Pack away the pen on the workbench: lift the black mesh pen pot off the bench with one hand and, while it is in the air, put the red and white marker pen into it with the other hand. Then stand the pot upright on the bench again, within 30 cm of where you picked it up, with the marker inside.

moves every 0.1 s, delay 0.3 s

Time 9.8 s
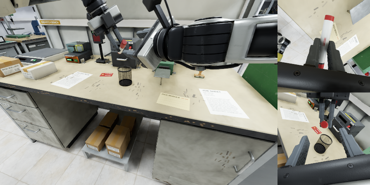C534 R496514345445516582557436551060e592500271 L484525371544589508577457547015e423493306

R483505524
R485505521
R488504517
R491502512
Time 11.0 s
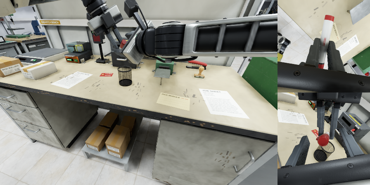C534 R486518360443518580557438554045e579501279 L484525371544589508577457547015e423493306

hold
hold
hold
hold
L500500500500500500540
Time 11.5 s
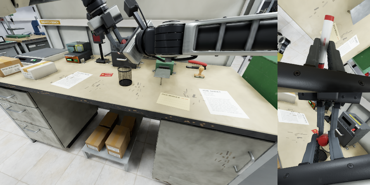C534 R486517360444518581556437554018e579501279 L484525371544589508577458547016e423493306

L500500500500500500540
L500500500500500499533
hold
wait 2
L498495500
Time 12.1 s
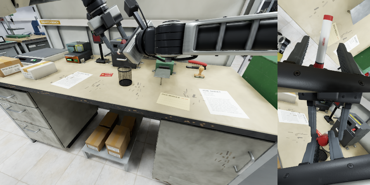C534 R486517360443518580557438554018e579501279 L484525371544589508577457547060e423493306

L493487499
L488477498502501501500
L482468498504502502500e499494495
L481475500508504504540e495497495
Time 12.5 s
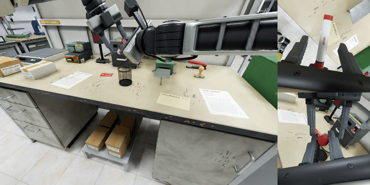C534 R486517360443518580557438554018e579501279 L482522371545589508577457547060e423492306

L486493504512506505540
R501500500499501500500 L492507506515508505540
R505499500496503501500 L495513507515508506512
R509498499493505502500 L496515508515508506500
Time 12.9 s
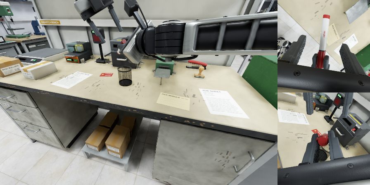C534 R486517360443518580557438554018e579501279 L475513371541590516582456537098e420490304

R514497499489507503500 L496515508516508505500
R516497499486509503500 L496515507516508505500
R517496499485509503500 L496514507515508506500
R518497499485510503500 L497514507515508506500
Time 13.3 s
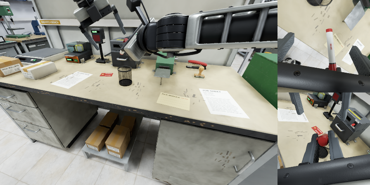C534 R489517360447523582561443556018e579498278 L474518374537588530588457519110e415492301

R519497499485510503500 L497514507516508505500
R517496498486510503500 L496514507516508505500
R517496498486510504500 L497513507515508505500
R517497497485510504500 L497513507515508505500
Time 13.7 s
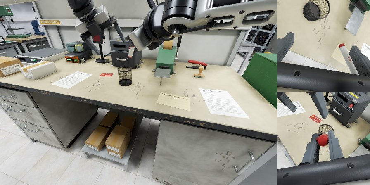C534 R498515359458541581573462557018e577487271 L472526377535580548593463495110e406496298

R518496497485510504500 L497514507515508506500
R517496497485510503500 L497514506515508506500
R518497498485510503500 L498514506515508505500
R517497497485509504500 L497514507516508505500
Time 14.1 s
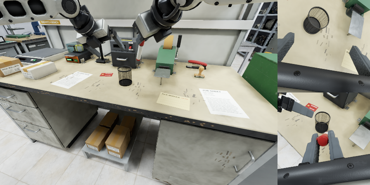C534 R504514358466554577582476553018e578486270 L471531380535572560594472479110e401499296

R516497497485510504500 L497514507516508505500
R516496497485510504500 L499518509515508505500
R516496496485510503500 L502527514513507505500
R517496496486510503500 L506533516509505503500
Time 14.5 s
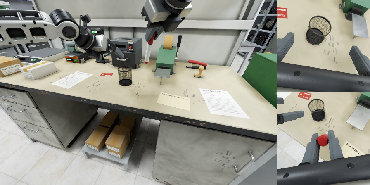C534 R512512357473569567590493544018e577486270 L470537383538559571592487462110e397504295

R517496497486510503500 L508532516505503501500e512502514
R515496497487509503500 L507526513e514497513
R512497497489507503500 L505518509e511499510
R509498497491505502500 L502511505e506500505
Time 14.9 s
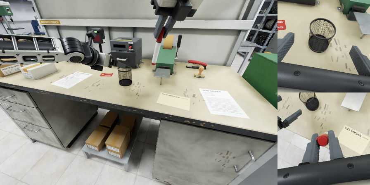C534 R520510355478583552596507528018e573486272 L472551390542548577588499452110e398509299

R506498498494504501500 Le502501502
R504499499497503501500 L500500500
hold
hold
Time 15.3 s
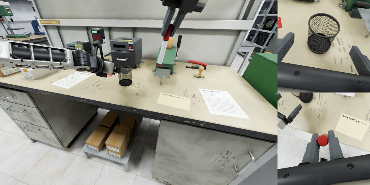C534 R524509354479588542597514518018e570487273 L473556392542548577588500452110e401509301

R500500500
hold
L502503504
L505509511e512498509
L509515518e519500515
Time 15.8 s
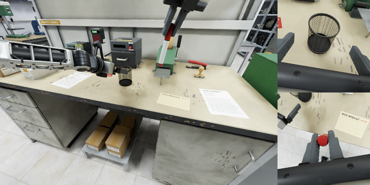C534 R524509354479589541597515517018e570487273 L473556392542548577588499452110e401509301

L512518523
L513519525
L512517524
L511513520e524504514
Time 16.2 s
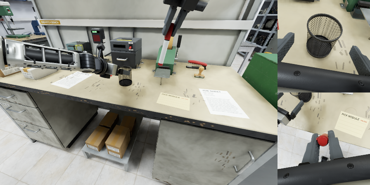C534 R524509354479589541597515517018e570487273 L476561398542548577588499452110e406509305

L509511516e524499511
L506508512e521496508
L504506508500500501500e516497506
L503503505e510498503
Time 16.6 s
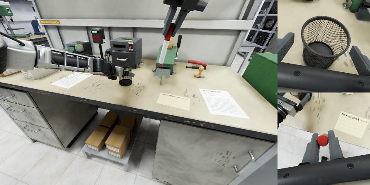C534 R524509354479589541597515517018e570487273 L482568408542548577588499452110e419512314

L501502502e505499501
hold
hold
L500500500500500500460
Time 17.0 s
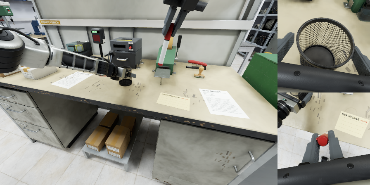C534 R524509354479589541597515517018e570487273 L483570411542549577588500452110e424511315

L500500500500500500460
L500500500500500500460
L500500500500500500490
L500500500500500500490
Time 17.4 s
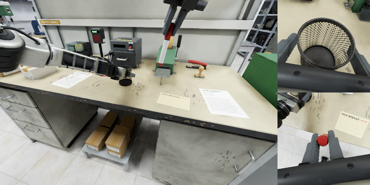C534 R524509354479589541597515517018e570487273 L483570411542549577588500452078e424511315

L500500500500500500490
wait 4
L500490500
L501478499
L506465492501502499500
L513461482501504499500e498470486
L521470470501507499500e488480486
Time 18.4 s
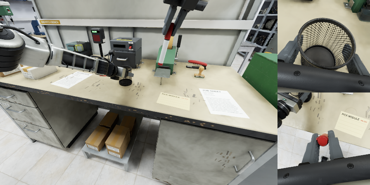C534 R524509354479589541597515517018e570487273 L483568411542549577588500452078e424509315

L529483460501510499500e480494489
L533493455502512499500e477506493
L534497453502513499500e480510495
L534499452501513498500
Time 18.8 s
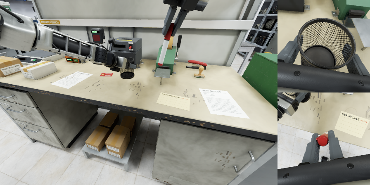C534 R524509354479589541597515517018e570487273 L490554401549547574584500445078e420499309

L533500452501512498500
L533500453502512498500
L532500454502512498500
L528500460501511499500
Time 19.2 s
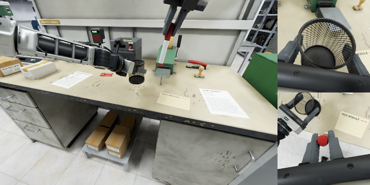C534 R524509354479589541597515517018e570487273 L503552383561545566574500432078e415502307

L524500466501509499500
L518500475501507499500
L510500485500504499500
L505499493500502500500
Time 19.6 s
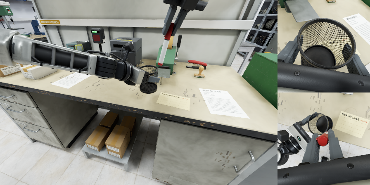C534 R524509354479589541597515517018e570487273 L517552362573541555560500420078e413506309

hold
hold
hold
R500509502499500501500
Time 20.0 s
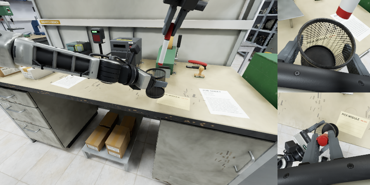C534 R524509354479589541597515517018e570487273 L521552355576541551555500417078e414507309

R500520504498499501500
R499531505498499501500e509508504
R496536503499500501500
R495536500
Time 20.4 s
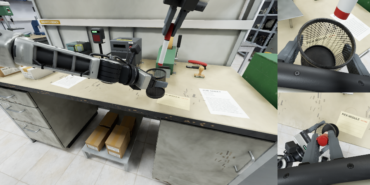C534 R524511354479589540597516517018e571488274 L521552356576541551555500417078e414507309

R495533499
R495529500
R495524500
R496520500
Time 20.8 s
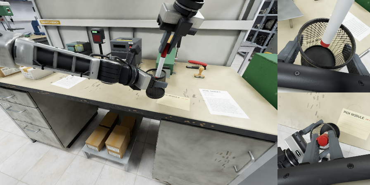C534 R523525355478589539597517517018e574491275 L521552356576541551555500417078e414507309

R498516500
R498512499
R499508500500500500526
R499504500
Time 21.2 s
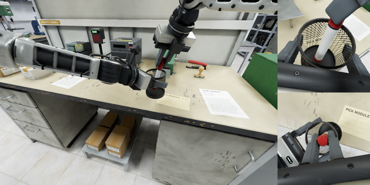C534 R521537355478589539597517517018e577496277 L521552356576541551555500417078e414507309

hold
hold
hold
hold
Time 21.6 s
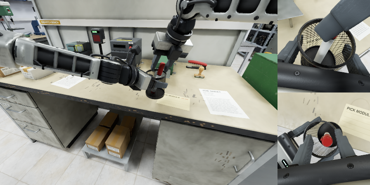C534 R520540355478589539597517517044e577496277 L521553355576541551555500417078e414507309

R503492496
R505482492
R507469488
R509460485e504481485 L499501501
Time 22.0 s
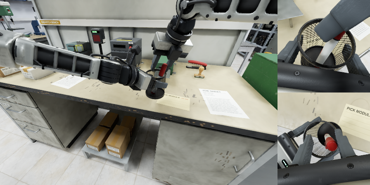C534 R520540355478589539597517517044e577496277 L521552355576541551555500417078e414507309

R509454484 L494501508499498500500
R508454485 L488500518499496501500
R507460487 L481499530498493502500
R506466490 L477500537498491503500
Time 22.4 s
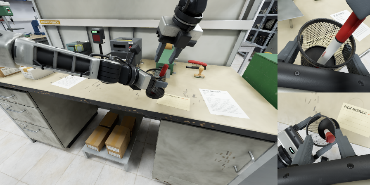C534 R524525349478589539597517517044e579488271 L521552356576541551556500417078e413507309

R504476493 L476503538498491503500
R501485496 L477507536498492503500
R501493499 L481515529498493503500
L487521520499495502500
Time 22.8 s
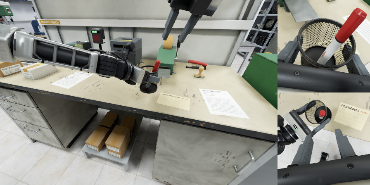C534 R527508344478589539597517517044e578484268 L512552370569544558564500423078e415502308

R500500500 L492525511499497501500
L496524505
L499520501
L500517500
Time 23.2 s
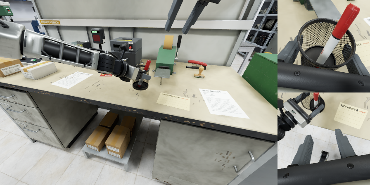C534 R527506343478589539597517517044e578483267 L505560381562548562571500429078e417505310

L500512500e500509503
L500508500500500500532e503502502
L501504499e502500501
L500502499
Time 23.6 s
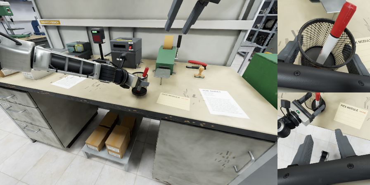C534 R527506343478589539597517517044e578483267 L505568382561549562571500430078e416512312

hold
hold
hold
hold
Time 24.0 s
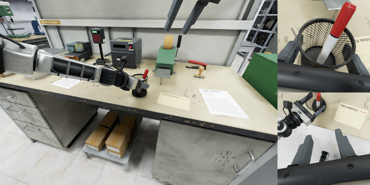C534 R527506343478589539597517517044e578483267 L505570382562548562571500430080e416513313

hold
L495496495
L489491489
L482486482
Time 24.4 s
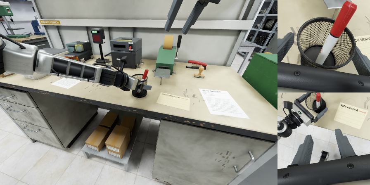C534 R527506343478589539597517517044e578483267 L505570381561549562571500430110e416513313

L478481477
L476474475
L477469475
L481465479
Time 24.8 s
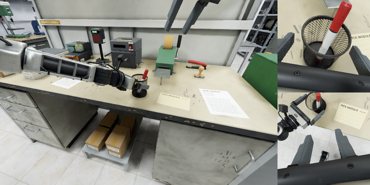C534 R527506343478589539597517517044e578483267 L499565376561549562571500430110e408508306

L485463484
L489467488
L491473491
L493481494
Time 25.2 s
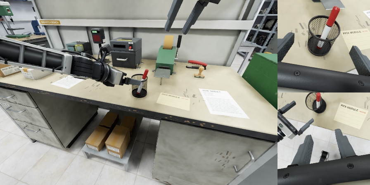C534 R527506343478589539597517517044e578483267 L490552366562548562571500430110e401494293

L496487496
L498494498
hold
L500500500
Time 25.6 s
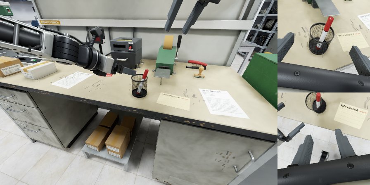C534 R527506343478589539597517517044e578483267 L486541362562548562571500430110e404484284

hold
hold
hold
hold
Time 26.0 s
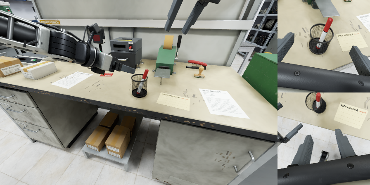C534 R527506343478589539597517517044e578483267 L486540362561549562571500430110e404483283

hold
hold
hold
hold
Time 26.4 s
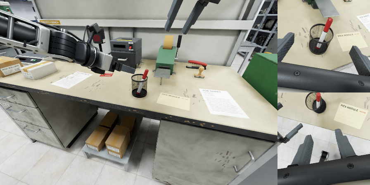C534 R527506343478589539597517517044e578483267 L486540362561549562571500430110e404483283

hold
hold
hold
hold
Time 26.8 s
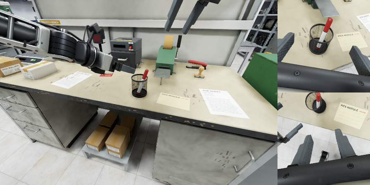C534 R527506343478589539597517517044e578483267 L486540362561549562571500430110e404483283

done
